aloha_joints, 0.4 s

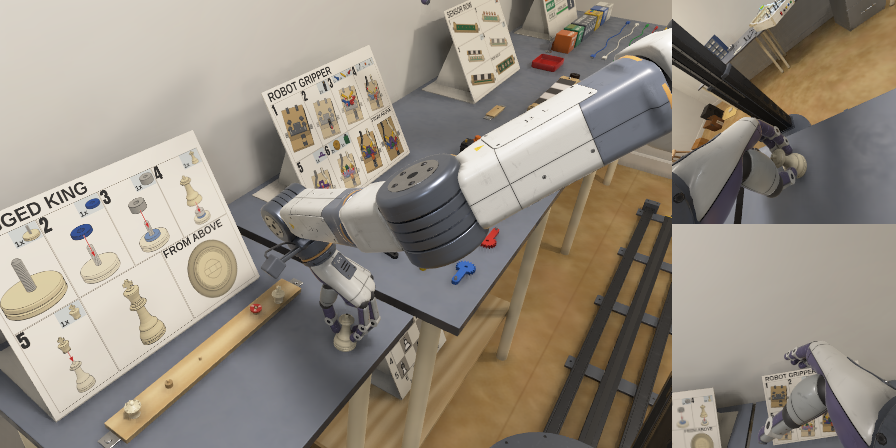R joints 86 44 -78 124 -145 69 -57, 575 -47 492, 39 65 -66, 91 -39 15, 96, tips 15 -12 123, 21 106 124, 4 106 125, -13 107 122, -28 104 102. L joints 49 42 -79 63 91 -93 -149, 433 333 34, 0 -1 -100, 98 21 0, 17, tips 16 -32 124, 24 -65 124, 6 -63 123, -10 -42 60, -21 -40 54. Torso joints 905. Camera 81 928 719, 44 -69 -57, -83 -56 3
[0.860, 0.729, -1.375, 1.102, 1.580, -1.625, -2.605, 0.18, 0.016, -0.032, 0.124, 0.024, -0.065, 0.124, 0.006, -0.063, 0.123, -0.010, -0.042, 0.060, -0.021, -0.040, 0.054, 1.503, 0.770, -1.366, 2.164, -2.534, 1.210, -0.987, 1.00, 0.015, -0.012, 0.123, 0.021, 0.106, 0.124, 0.004, 0.106, 0.125, -0.013, 0.107, 0.122, -0.028, 0.104, 0.102, 0.905]

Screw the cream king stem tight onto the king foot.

[0.845, 0.766, -1.339, 1.136, 1.618, -1.612, -2.512, 0.20, 0.016, -0.031, 0.124, 0.024, -0.066, 0.124, 0.006, -0.064, 0.123, -0.010, -0.042, 0.060, -0.021, -0.040, 0.055, 1.504, 0.773, -1.365, 2.167, -2.533, 1.210, -0.986, 1.00, 0.015, -0.012, 0.123, 0.021, 0.106, 0.124, 0.004, 0.106, 0.125, -0.013, 0.107, 0.122, -0.028, 0.104, 0.102, 0.905]
